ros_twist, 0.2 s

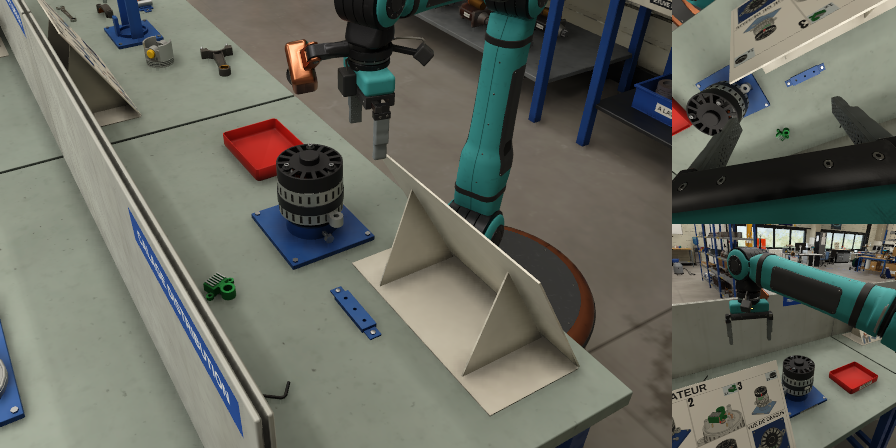R 441 278 336, 0 0 -100, 0 100 0, 110. Base. Camera 765 1186 894, -23 -76 -61, -96 29 -1

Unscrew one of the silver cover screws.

twist: {linear: {x: 0.018, y: -0.098, z: -0.026}, angular: {x: -0.01, y: 0.01, z: 0.13}}
gripper: {position: 0.110}
cmd_vel: {linear: {x: 0.000, y: 0.000}, angular: {z: 0.00}}
